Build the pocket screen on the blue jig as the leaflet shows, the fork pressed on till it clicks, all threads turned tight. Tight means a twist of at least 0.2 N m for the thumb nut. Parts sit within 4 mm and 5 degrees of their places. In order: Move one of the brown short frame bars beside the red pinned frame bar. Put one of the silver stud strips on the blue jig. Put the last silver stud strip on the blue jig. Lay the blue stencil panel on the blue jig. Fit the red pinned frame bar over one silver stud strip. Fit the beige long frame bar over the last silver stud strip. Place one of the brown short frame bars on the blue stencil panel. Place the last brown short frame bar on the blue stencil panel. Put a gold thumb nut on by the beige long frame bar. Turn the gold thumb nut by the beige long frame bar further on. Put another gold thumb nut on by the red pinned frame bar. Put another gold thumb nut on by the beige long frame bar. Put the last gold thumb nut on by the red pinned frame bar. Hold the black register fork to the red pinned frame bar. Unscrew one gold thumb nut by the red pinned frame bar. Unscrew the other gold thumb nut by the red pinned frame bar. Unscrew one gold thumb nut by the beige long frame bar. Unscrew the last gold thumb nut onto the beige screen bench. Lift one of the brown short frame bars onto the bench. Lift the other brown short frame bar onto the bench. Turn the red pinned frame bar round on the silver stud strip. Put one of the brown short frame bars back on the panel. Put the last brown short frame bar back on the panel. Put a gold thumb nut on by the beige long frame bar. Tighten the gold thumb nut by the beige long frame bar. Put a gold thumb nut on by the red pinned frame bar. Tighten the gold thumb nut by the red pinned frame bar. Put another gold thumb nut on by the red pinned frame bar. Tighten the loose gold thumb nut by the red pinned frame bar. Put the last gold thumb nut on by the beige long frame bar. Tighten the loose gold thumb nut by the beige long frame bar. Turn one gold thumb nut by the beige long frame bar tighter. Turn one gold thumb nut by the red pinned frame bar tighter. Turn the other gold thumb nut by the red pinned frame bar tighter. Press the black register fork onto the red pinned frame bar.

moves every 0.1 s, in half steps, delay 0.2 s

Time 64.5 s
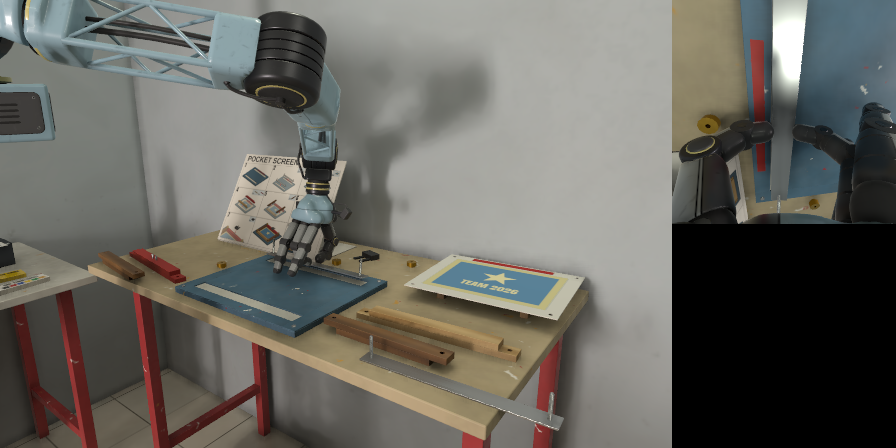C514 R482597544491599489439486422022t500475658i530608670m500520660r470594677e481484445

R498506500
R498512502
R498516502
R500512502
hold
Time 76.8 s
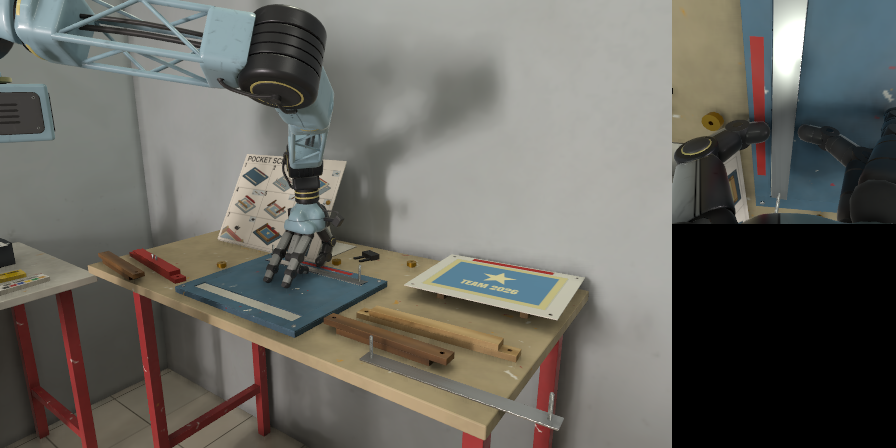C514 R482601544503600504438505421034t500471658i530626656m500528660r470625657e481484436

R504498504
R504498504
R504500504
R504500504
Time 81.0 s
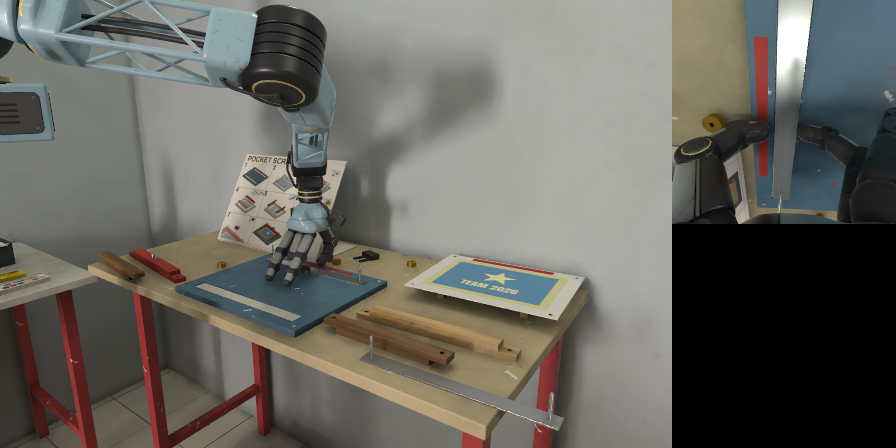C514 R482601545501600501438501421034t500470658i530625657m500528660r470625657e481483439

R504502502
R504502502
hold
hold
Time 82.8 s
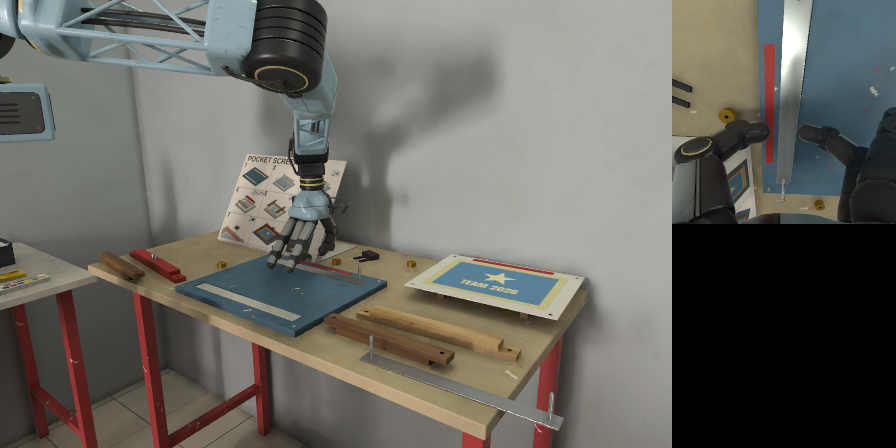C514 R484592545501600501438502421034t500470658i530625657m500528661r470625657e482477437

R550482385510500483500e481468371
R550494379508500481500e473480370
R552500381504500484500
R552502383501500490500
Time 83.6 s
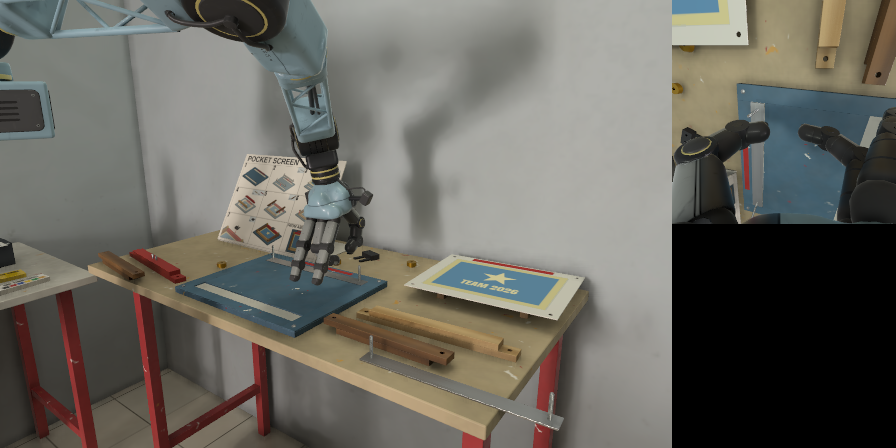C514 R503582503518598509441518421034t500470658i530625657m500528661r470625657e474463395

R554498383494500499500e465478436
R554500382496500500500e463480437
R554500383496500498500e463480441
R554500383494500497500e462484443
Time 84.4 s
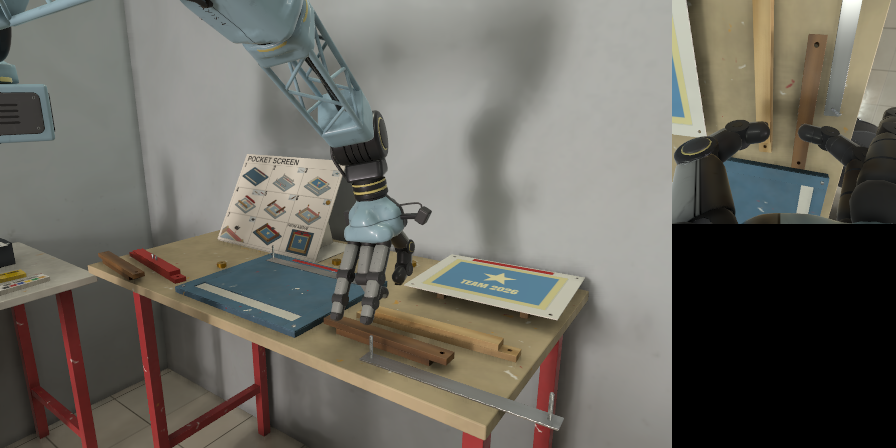C514 R526582453520598502442513420034t500470658i530625657m500528661r470625657e458455366

R555504388498500520500e490516485
R551512393499500522500e497528494
R540530416500500518500e502542500
R529550443500500514500
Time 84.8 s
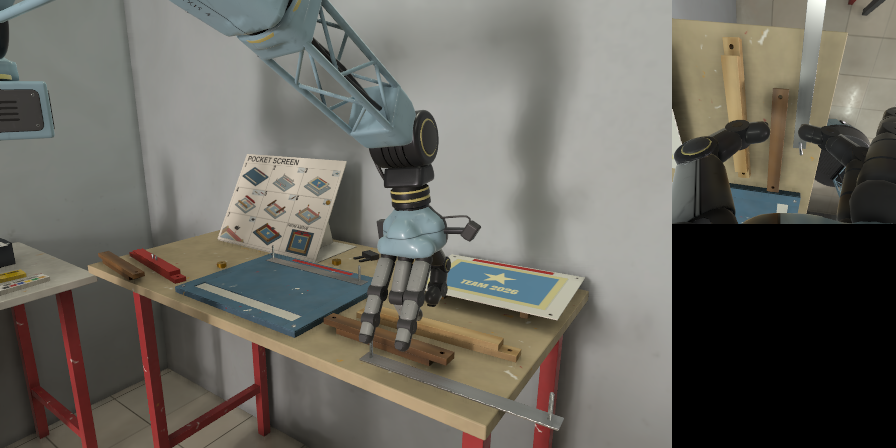C514 R536582432512599500441507420034t500470658i530625657m500528661r470625657e455456362

R513564471499500510500
R507562489
R500554498
R498544500
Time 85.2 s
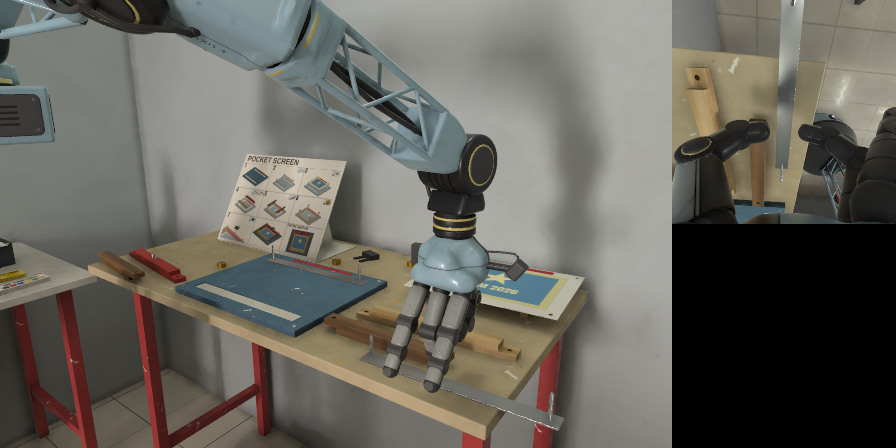C514 R542591419500600501441501419034t500470658i530625657m500528661r470625657e456466363

R500526500
R500510500
hold
hold
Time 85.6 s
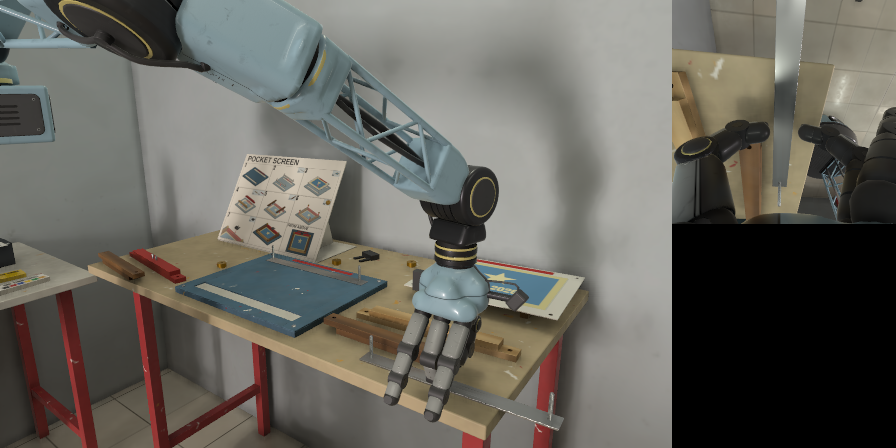C514 R542600418500600500441500419034t500470658i530625657m500528661r470625657e457472365

hold
R500502502
R500506502
R500510502
R500512500
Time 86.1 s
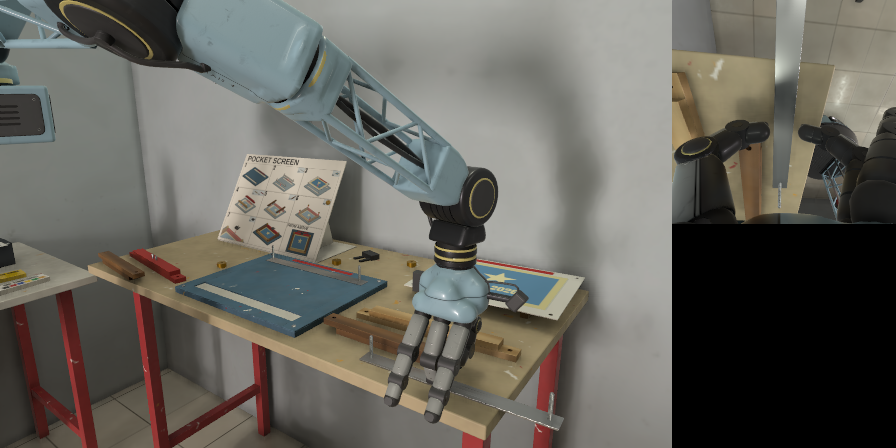C514 R542600418500600500441500419034t500470658i530625657m500528661r470625657e457472365

R498512500
R498512500
R500512500
R500512500
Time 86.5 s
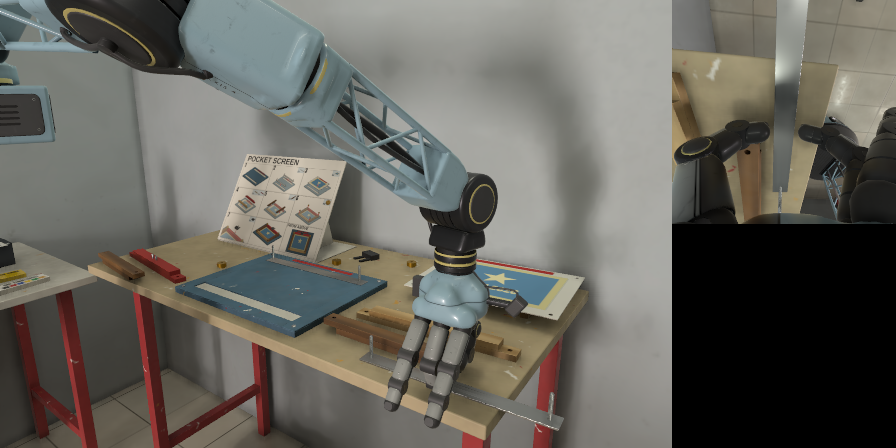C514 R542602419500600500441500419034t500470658i530625657m500528661r470625657e458473366

R500510500
R500510500
R500508500
R500508500
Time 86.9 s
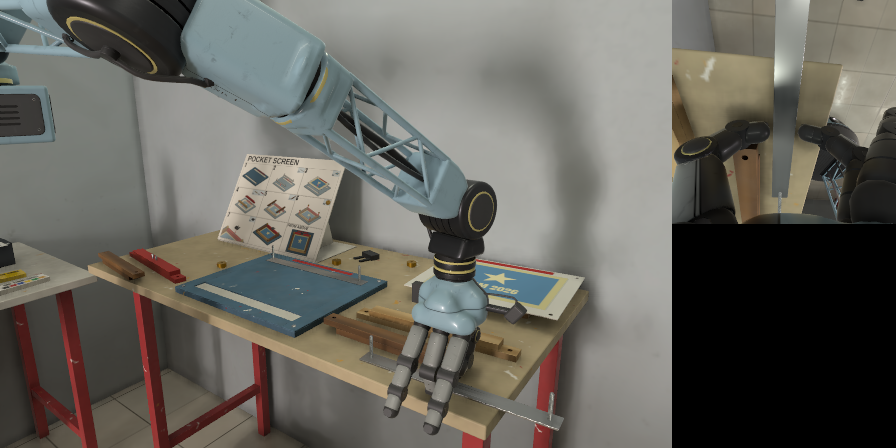C514 R542605419500600500441500419034t500470658i530625657m500528661r470625657e458475367

R500500500
hold
hold
hold
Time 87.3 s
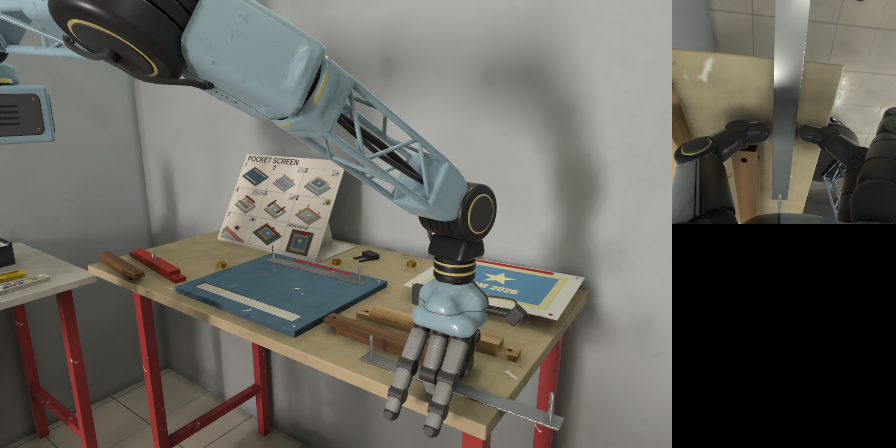C514 R542605419500600500441500419034t500470657i530625657m500528660r470625657e458475367

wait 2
R500500502t500502500m500497500
Rt500504500m500495500
Rt500504500
Rt500504500m500495500
Rt500503500m500495500
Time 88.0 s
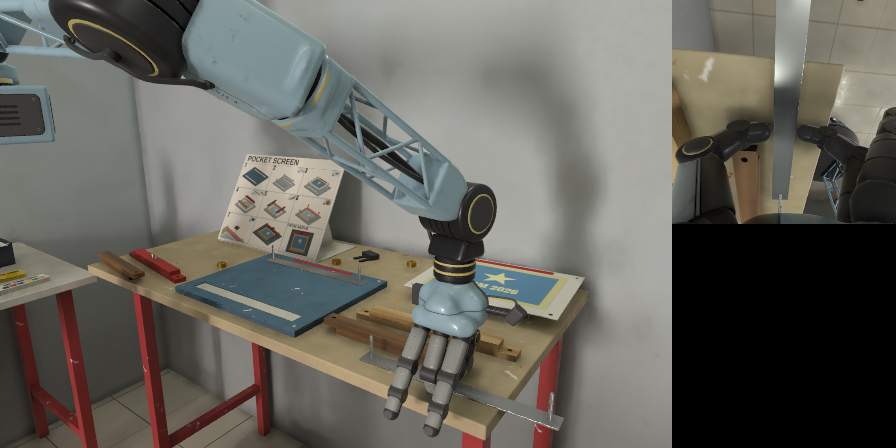C514 R542605419500600500441500419029t500472658i530625657m500524660r470625657e458475367

Rt500503500m500500501
Rt500503500m500501500
Rt500499500m500499500
Rt500501499i500498502m500494498r500497502
Rt500502498i500495505m500492497r500493506
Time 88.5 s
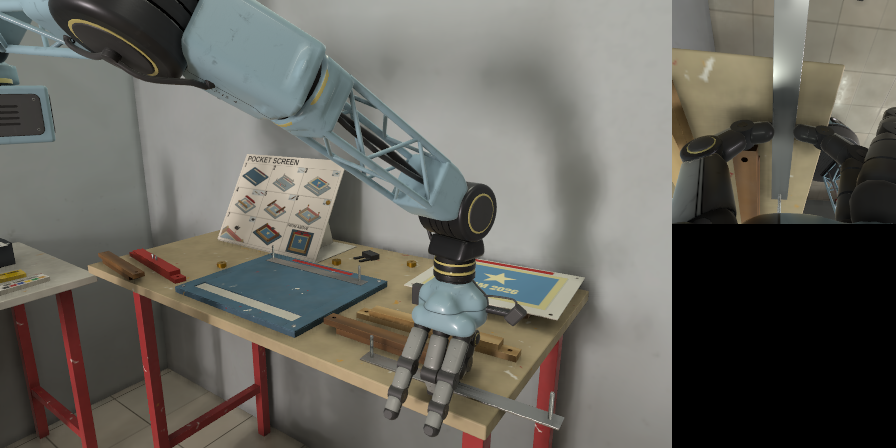C514 R542605419500600500441500419023t500476658i530625657m500522660r470625657e458475367

Rt500502499i500493506m500494498r500493506
Rt500503499i500494505m500494498r500493506
Rt500504498i500494505m500493497r500492506
R500500500i500494505m500492497r500492506
Rt500505498i500494504m500491497r500493505
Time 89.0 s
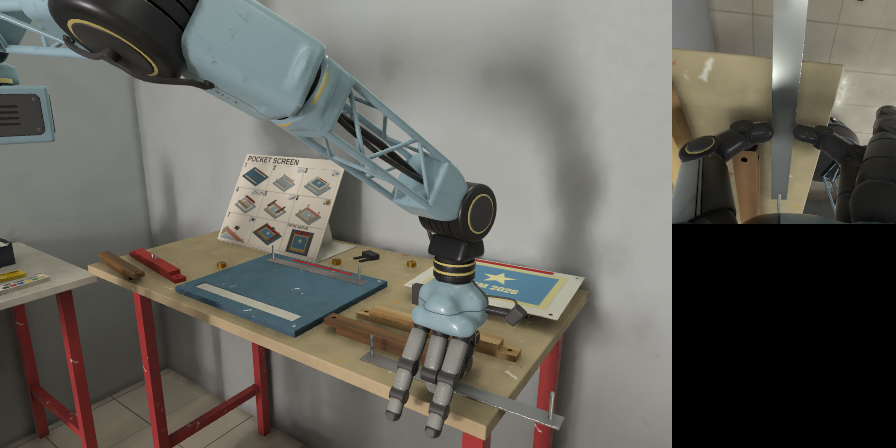C514 R542605419500600500441500419022t500475658i530619662m500521660r470617663e458475367

R500498500i500496503m500490496r500493505
R500484500t500506497i500497502r500494503
R500462500t500507497i500494504m500489495r500495503
R498426502i500495503r500496502
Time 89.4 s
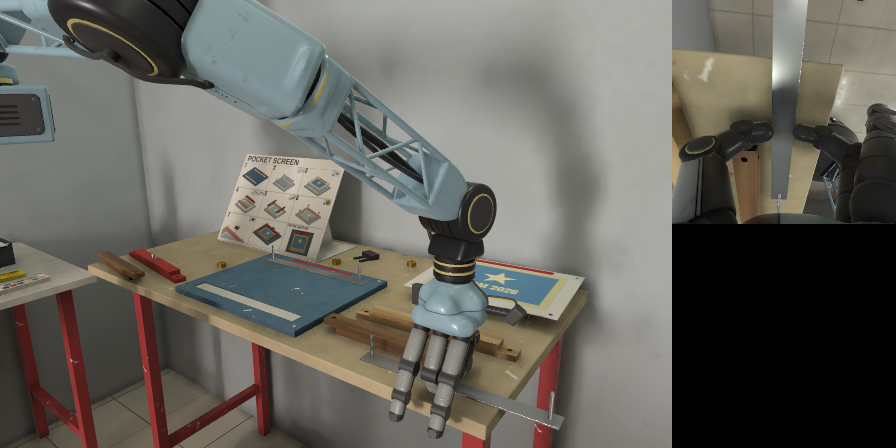C514 R542605419500600500441500419022t500475658i530612667m500520660r470609669e458475367

R491398507i500495503r500494503
R471396527500500502500i500496502
R444412550i500495503r500495502e487430486
R421446569498500504500i500495503r500495502e491446493
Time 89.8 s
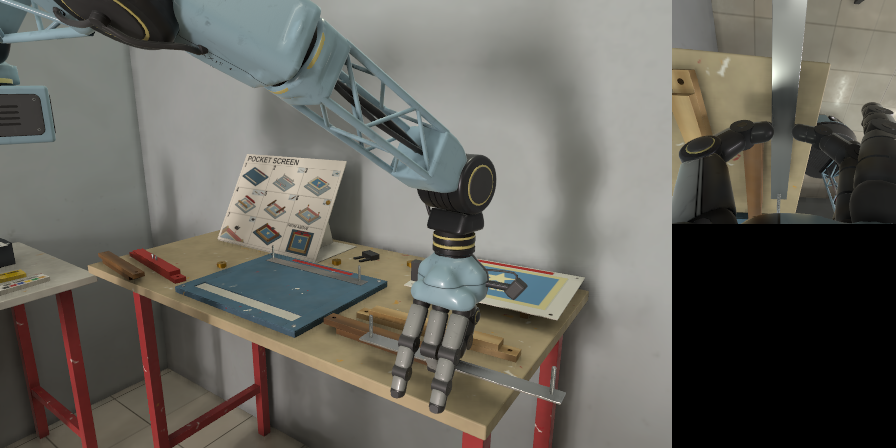C514 R541593419501600500441500419022t500475658i530607671m500520661r470603673e457466364

R408474578i500495502r500495502e498460502
R401494585498500504500e507470513
R399498587498500504500e512476520
R399498587497502506500i500496502e516484522
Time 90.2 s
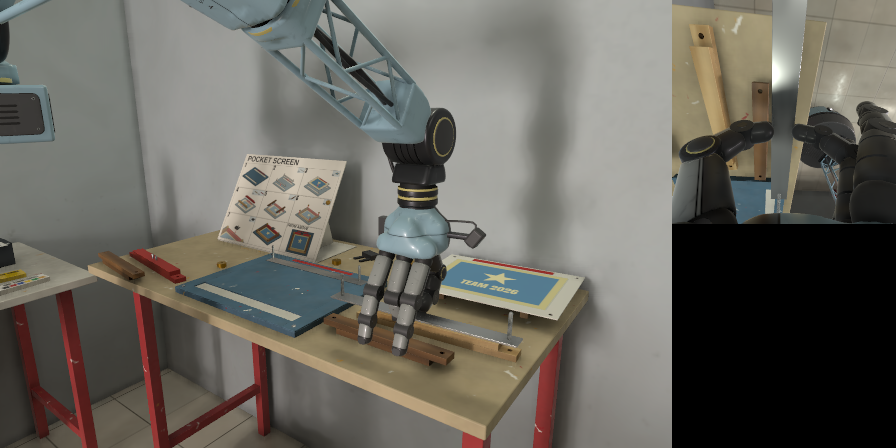C514 R527580431500600499441499420022t500475659i530601674m500520661r470596675e455454363

R399498585497502506500e521486531
R399500587495500505500e526490537
R399500587496500504500e529494544
R401498587498500504500e529498544
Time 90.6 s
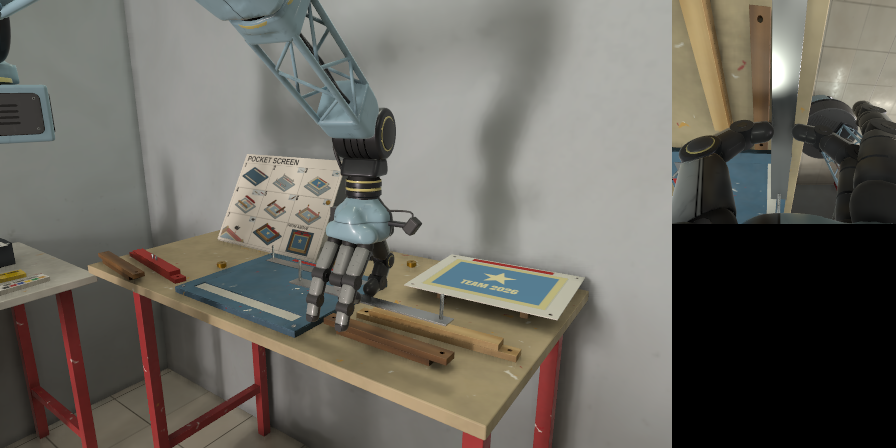C514 R507580448497600497440496420022t500475659i530597675m500520661r470595676e458449367

R401498585498502504500e532504552
R401498585498502504500e534508556
R399498587498500504500e537510565
R399498587498500504500e538514571
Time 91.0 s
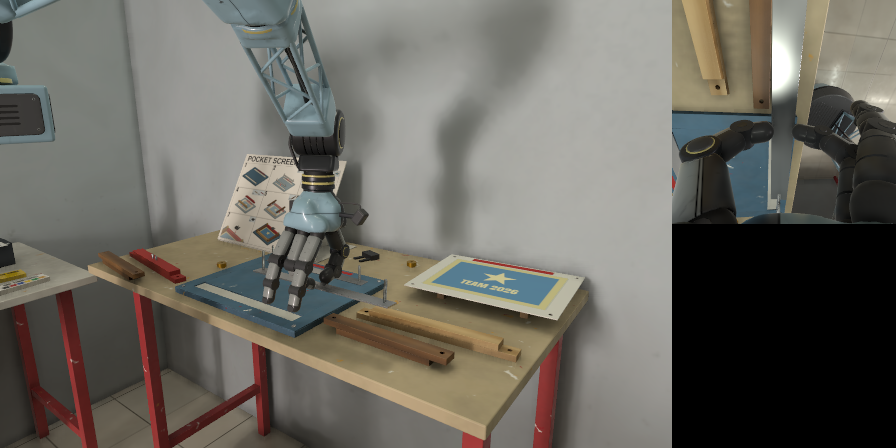C514 R487580465496600494439492421022t500475659i530595676m500520661r470595676e464448376

R399500585495500505500e540520575
R403500585e539524583
R406502584498500504500e536526587
R417518571e529540576
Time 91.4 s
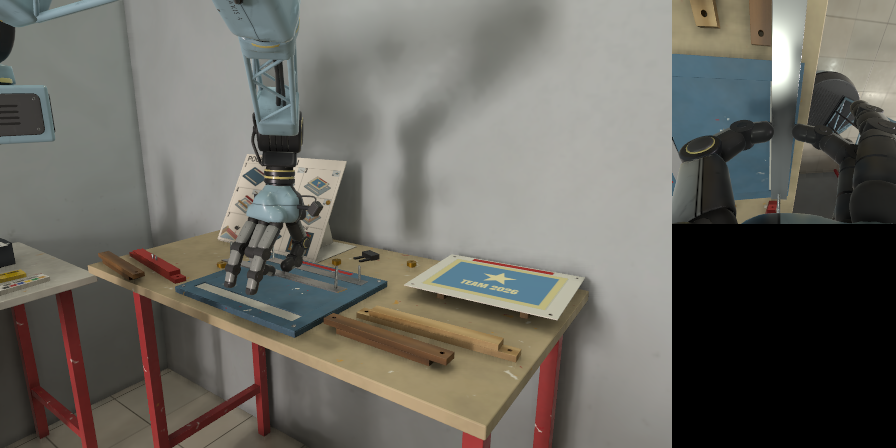C514 R466580483493599491439489421022t500475659i530595676m500520661r470594676e471451390

R433540555498500502500
R460556532
R482562516500500502500
R494558503
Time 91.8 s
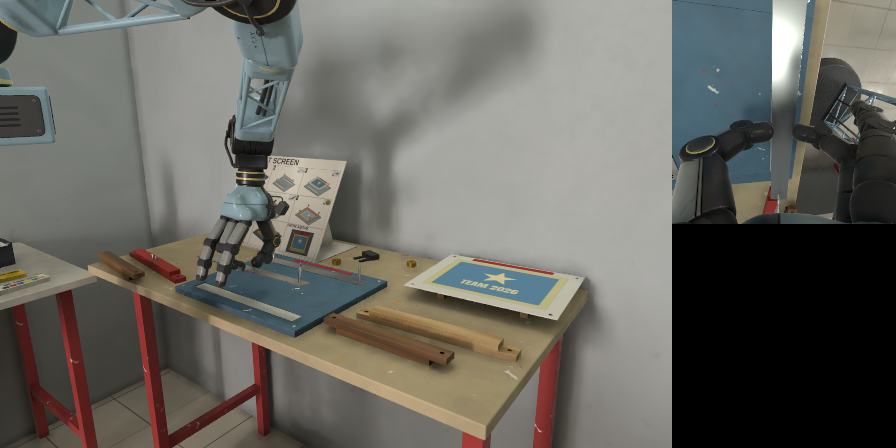C514 R449585497492599489439487422022t500475659i530595676m500520661r470594676e478459406

R498546500e500542502
R500528500e498530498
Re498512496
hold
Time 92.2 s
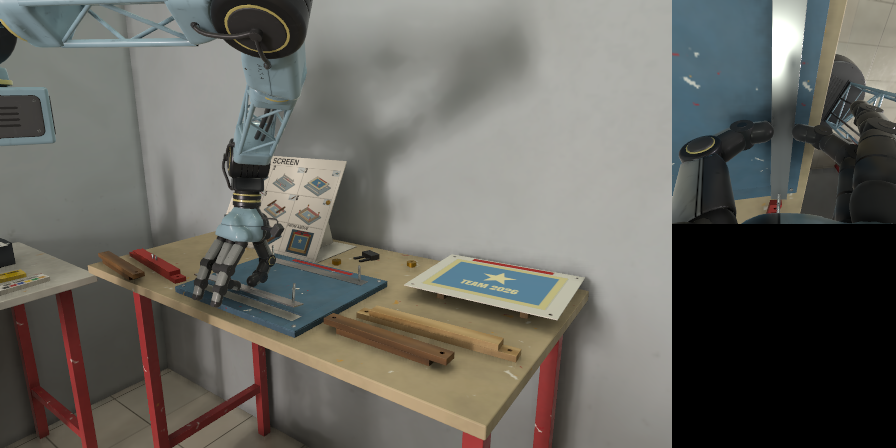C514 R447596499491599489439486422022t500475659i530595676m500520661r470594676e479468411

hold
hold
R498506500
R496512498
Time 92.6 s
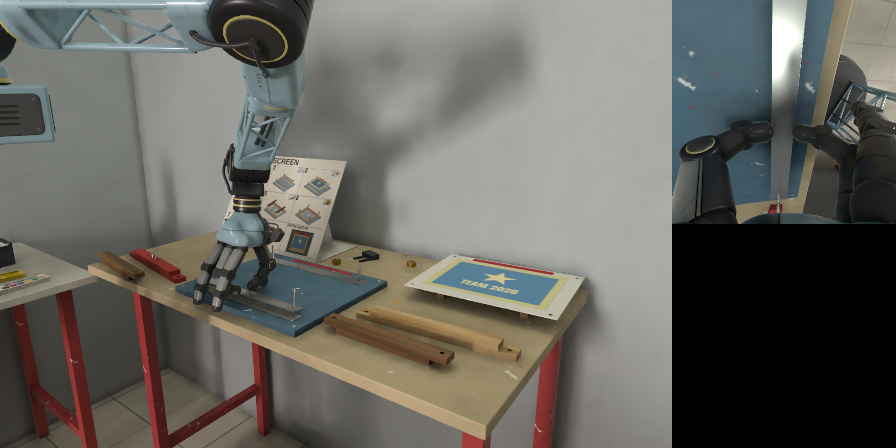C514 R447598499491599489439486422022t500475659i530595676m500520661r470594676e479470411

R496514498500502500500
R498510498
R500506500
R500502500
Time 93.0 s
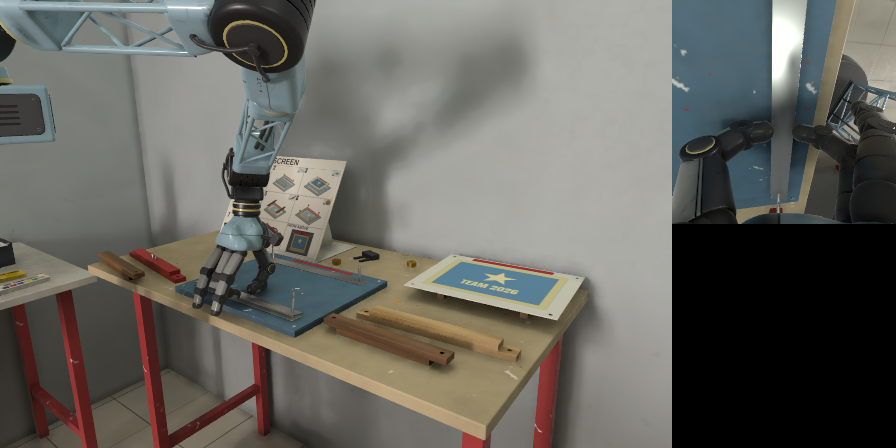C514 R446600499491599489439486422022t500475659i530595676m500520661r470594676e479471411

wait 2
Rt500504498m500494497
Rt500501500m500499500
Rt500499500m500501500
hold
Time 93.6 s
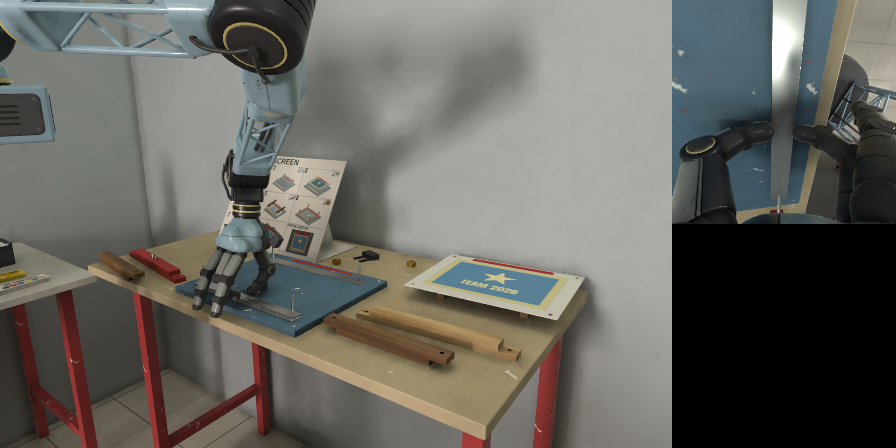C514 R446601499491599490439486422022t500475658i530595676m500520661r470594676e479471411

Rt500498500m500502500
Rt500497500m500502500
Rt500493500i500502499m500506500r500502499
Rt500492500i500515492m500507499r500515492
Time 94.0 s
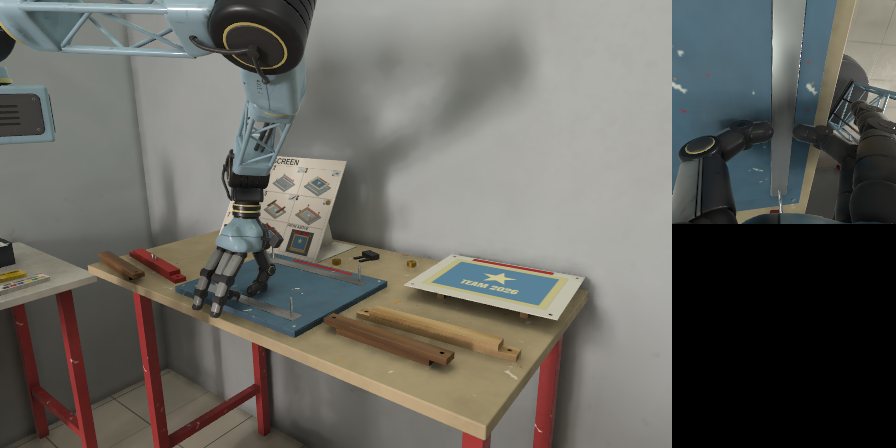C514 R446601499491599489439486422023t500475658i530595676m500521661r470594676e479471411

Rt500493500i500520488m500505499r500517491
R500502500t500495500i500520487r500517490
Ri500514489r500515490
Ri500511492r500513490
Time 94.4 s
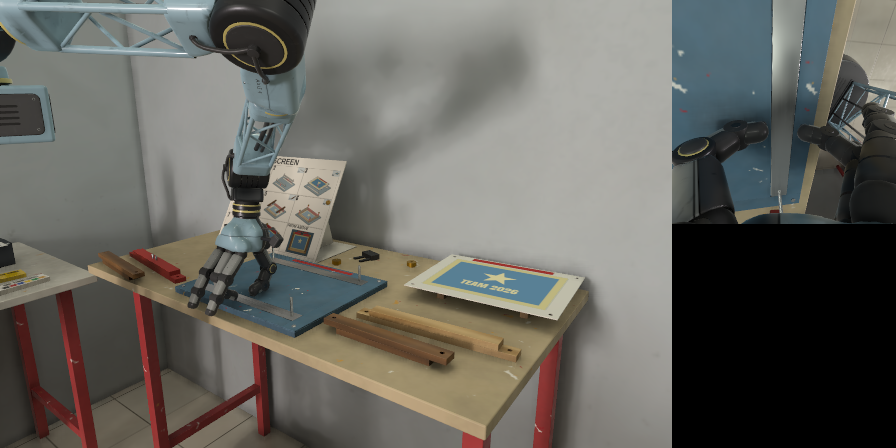C514 R446601499491599489439486422037t500468657i530613666m500527660r470610668e479471411

Ri500507494r500510492
Rt500499501
Rt500500501i500502498
Rr500502499
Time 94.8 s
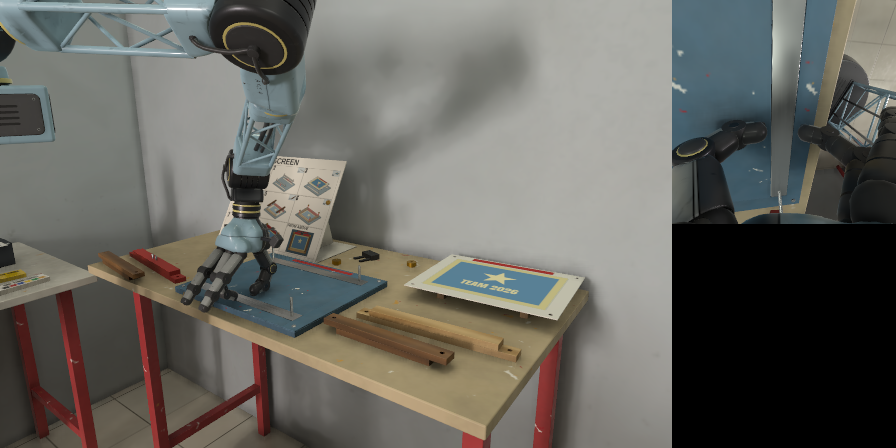C514 R446601499491599490439486422038t500467657i530623658m500528660r470622659e479472411

Rt500501502
R500498500
R500488500
R498476500t500501501r500502498
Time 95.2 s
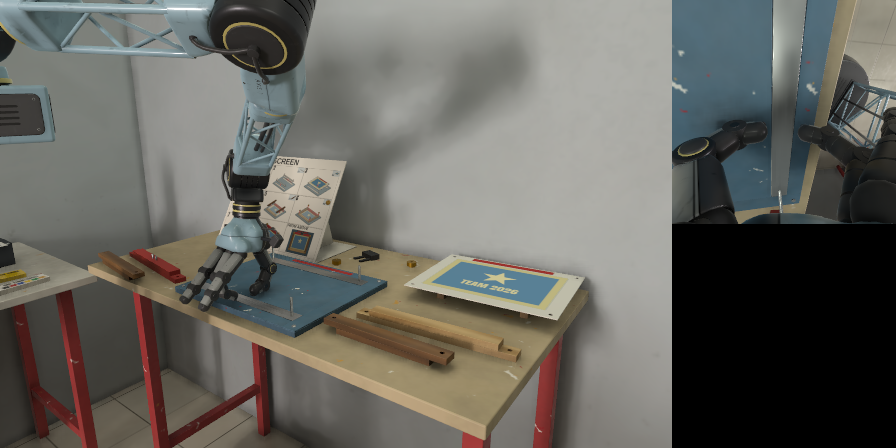C514 R446601499491599490439486422037t500468658i530624657m500528660r470624657e479471411

R500462500t500502500r500502498
R500454500t500502499
R500458500t500502499e499472492
R500468500r500503497e499482492
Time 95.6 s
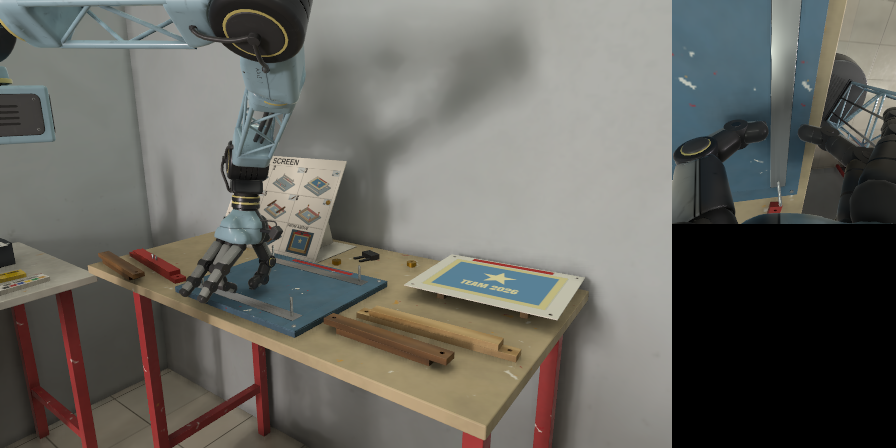C514 R446594499491599490439486422035t500469659i530624657m500528660r470623659e479466410

R500484500
hold
hold
hold
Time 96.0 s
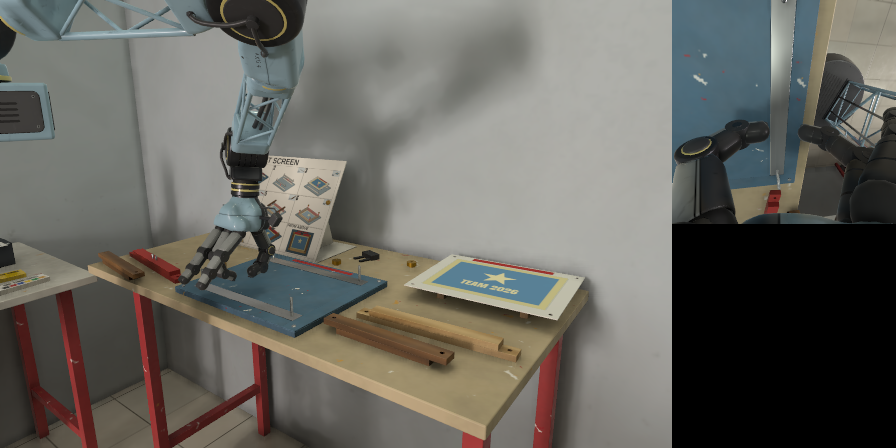C514 R446590499491599489439486422034t500470658i530624657m500528660r470623659e479463409

hold
Rt500493507i500496504m500507507r500499501
Rt500475518i500485511m500527517r500490507
Rt500451520i500473518m500549519r500478515
Rt500449512i500472517m500553510r500472516
Ri500479511r500478512
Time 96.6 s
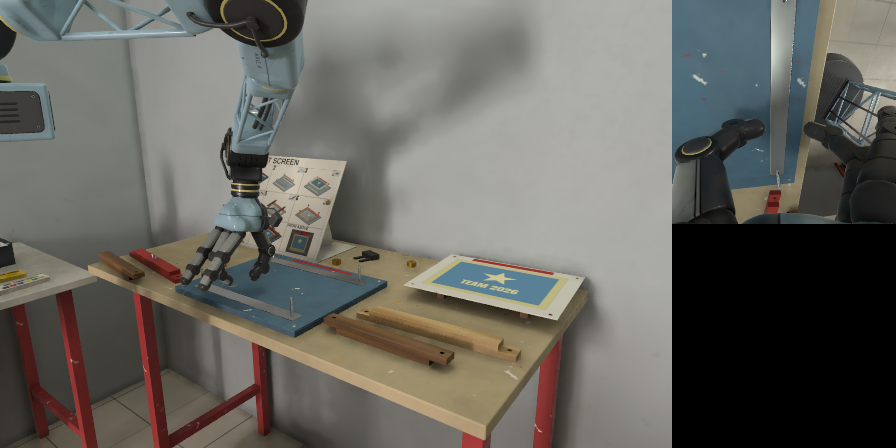C514 R446590499491599489439486422063t500457670i530616664m500543673r470617664e479463409

Rt500479497m500517498
Rt500489497m500506499
hold
Rm500501500r500499500
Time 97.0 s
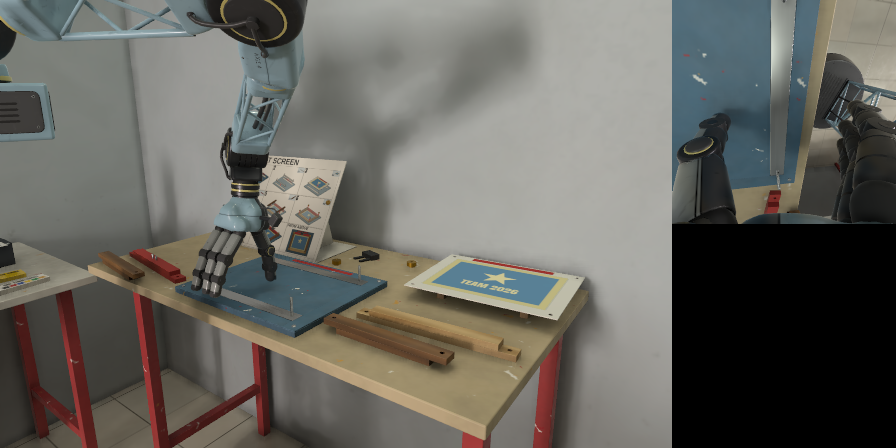C514 R446590499491599489439486422152t500412677i530591678m500589678r470592678e479463409

hold
Re507454529
Re509432547
Re506432551
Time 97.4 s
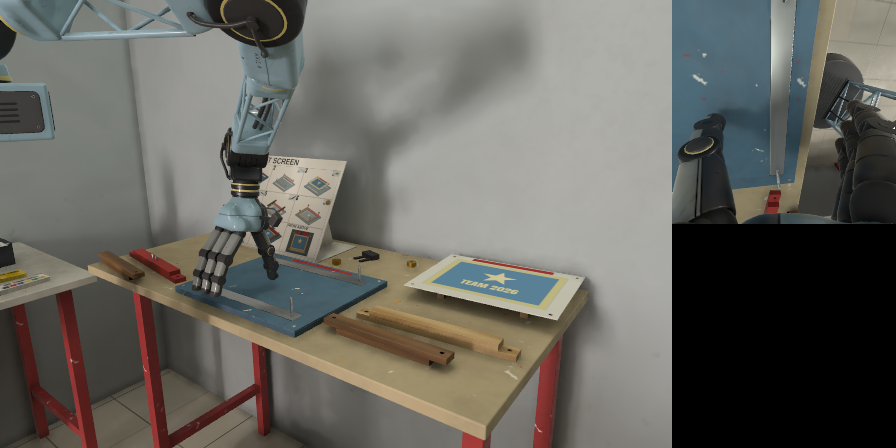C514 R446590499491599489439486422152t500407676i530591678m500591678r470590678e479463409

Re502452538
Re502448538
Re501448542
Re499450544
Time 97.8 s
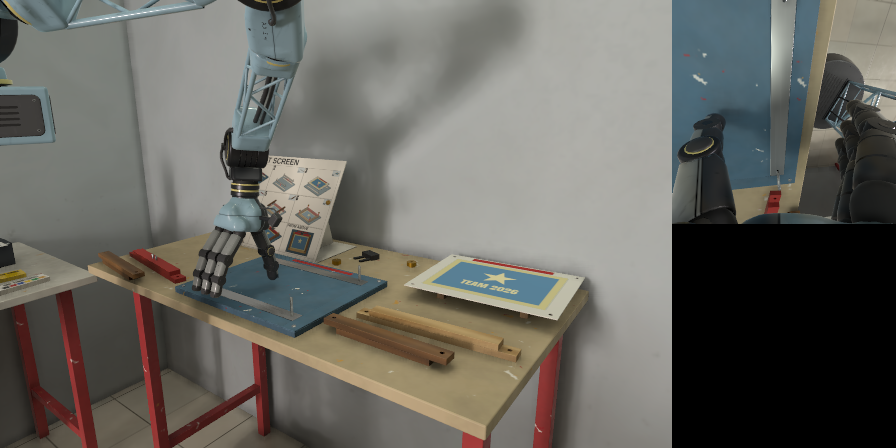C514 R446590499491599489438486422152t500407676i530591678m500591678r470590678e480451418

Re497454544
Re495454544
Rt500501500i500499500e495454546
R500490500t500504500i500495500m500496500r500496500e494460532
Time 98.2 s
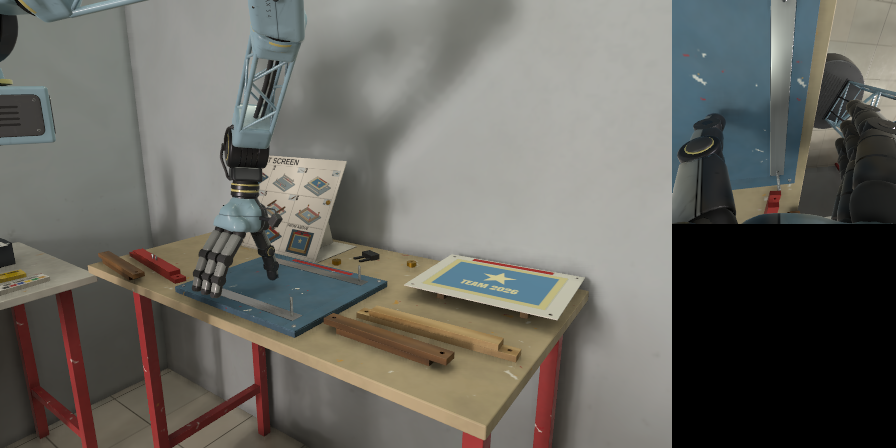C514 R446590499491599489439486422152t500407676i530591678m500591678r470590678e480441427

R502474500t500508500i500492500m500493500r500492500e493462509
R506460499t500510500i500490500m500490500r500490500
R515448496502500498500t500511500i500490500m500490500r500490500
R529444495504498496500t500509500i500490500m500489500r500490500
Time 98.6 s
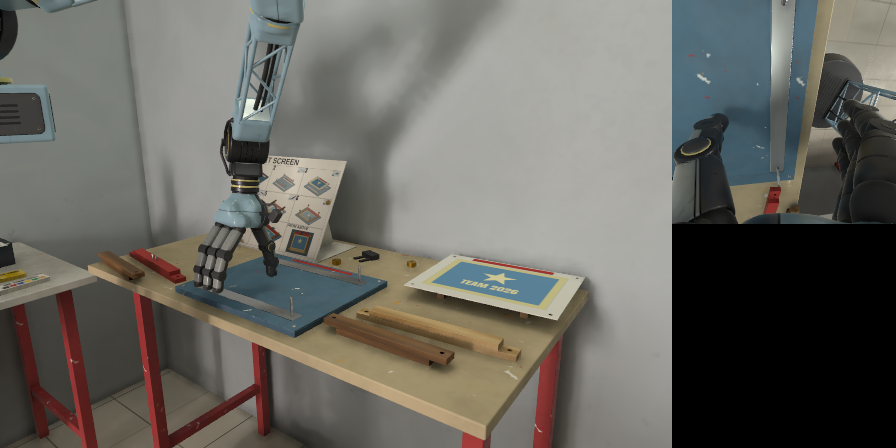C514 R446585499491599489439486422145t500415676i530582678m500583678r470583678e478431433

R541442493506500497500t500508500i500490500m500489500r500489500
R558452489509500495500t500506500i500489500m500490500r500489500
R574468487511500491500t500506500i500489500m500489500r500489500e479468439
R586482486515498490500t500507500i500488500m500489500r500489500e481484437
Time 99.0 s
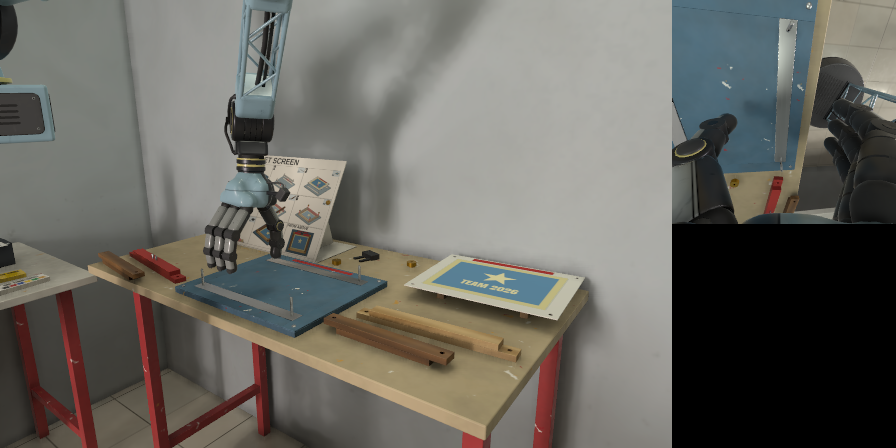C514 R453575498493600493438490422124t500424676i530571678m500571679r470571678e475422428

R590492484516500488500t500508500i500488500m500489500r500489500e485496436
R593496483518500488500t500508500i500488500m500489500r500489500e487500438
R591500482518500486500t500509500i500489500m500489500r500489500e487504440
R593500483520498484500t500509500i500489500m500489500r500488500
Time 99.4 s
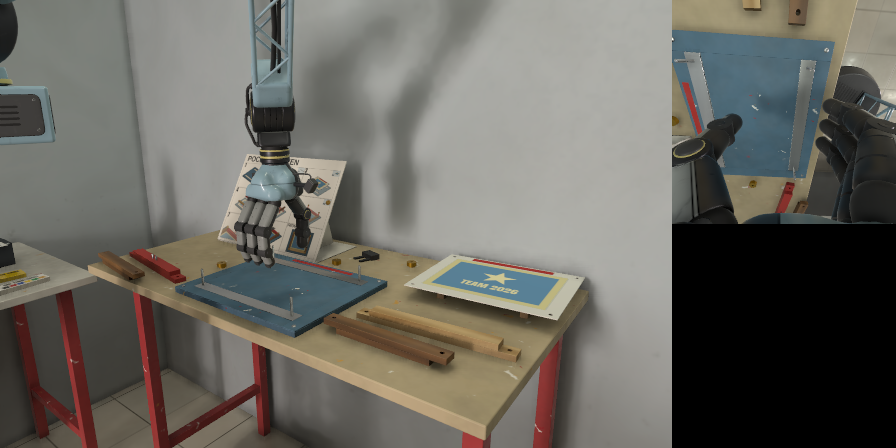C514 R472572495502600504439504421102t500432677i530556678m500557678r470557678e471418413

R591502482520498484500t500510499i500488500m500489500r500488500
R591500482522500484500t500510499i500488500m500488500r500488500
R591502482522500482500t500511500i500488500m500488500r500488500
R591502482522500482500t500510500i500489500m500488500r500489500e486532430
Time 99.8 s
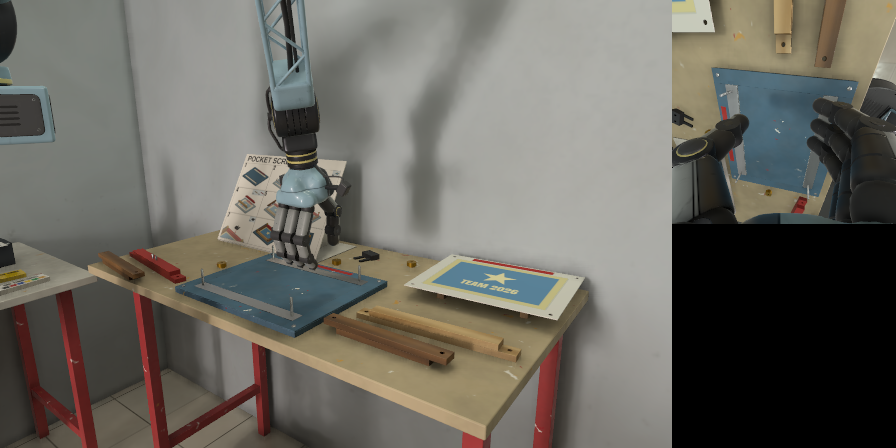C514 R489572492510598516441519422082t500441676i530544678m500546678r470545678e469419404

R591502482524500483500t500511500i500495500m500494500r500495500e486540432
R591500482524500483500t500511500i500496500m500495500r500495500e486544434
R591502482524500481500t500512500
R590502484522498480500t500512500
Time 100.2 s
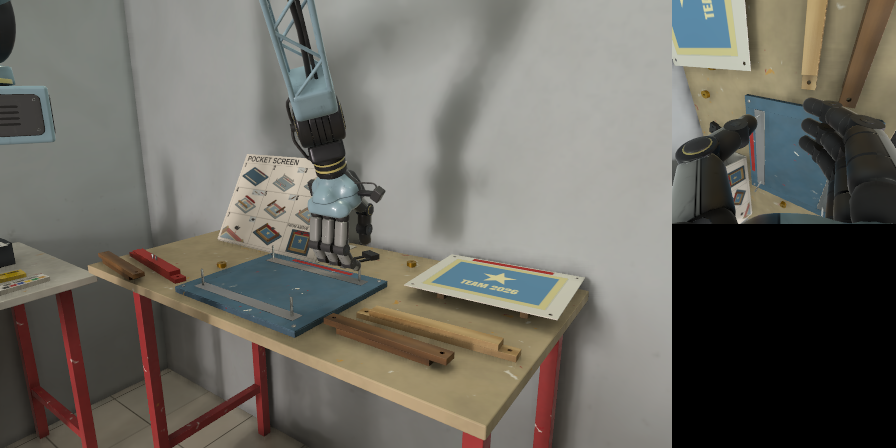C514 R508572489521593531444537426059t500452676i530533678m500534679r470534678e466425392

R591504482522498482500t500502499i500498499m500497499r500498499
R590502484522500482500t500504499i500497499m500496499r500497499
R591502482522500482500t500502500i500501500m500500499r500501500
R590502484522500482500t500502500i500500501m500501500r500501500
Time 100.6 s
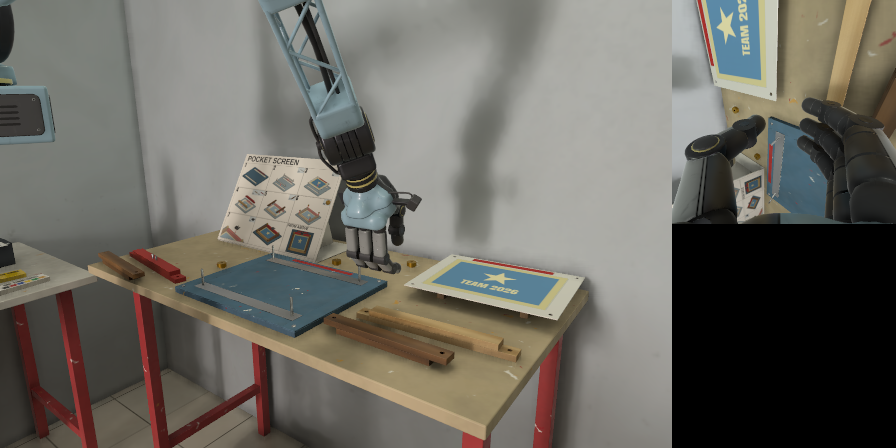C514 R527572486531584544450554432046t500462676i530531678m500531678r470531678e464433383

R592502485520500484500t500505499i500499500m500499500r500499500
R590506486520500484500t500501500i500501500m500501500r500501500
R588508486518500486500t500501500i500499500m500500501r500499500
R580516485516500488500t500501500i500501500m500501500r500501500
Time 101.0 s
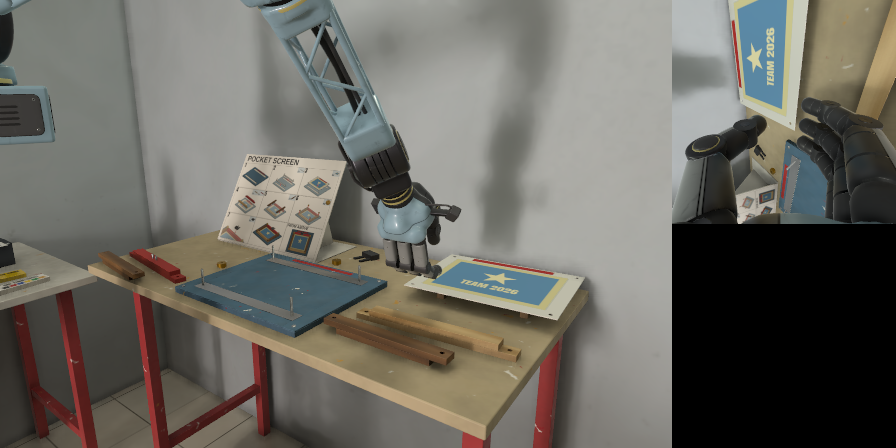C514 R545572483539573556457568441042t500465675i530530678m500530678r470531678e464442379

R576518489514500487500
R559530493511500489500t500501500
R537542492509502491500
R521550496509502495500
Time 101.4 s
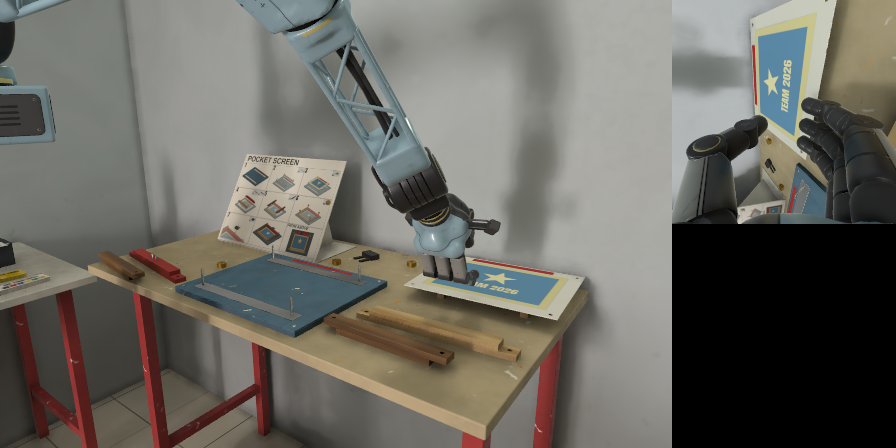C514 R562574481544564563463577448042t500466675i530531678m500531678r470531678e467448383

R510550497507502495500
R506546501
R500544502502500496500
R500538500
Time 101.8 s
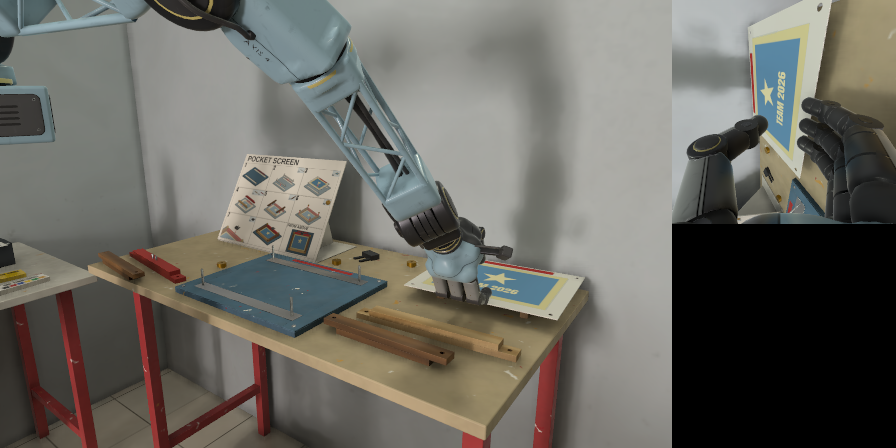C514 R566584480547559566466581452042t500466675i530531678m500531678r470531678e468462382

R498536500
R500522500
hold
R498502500
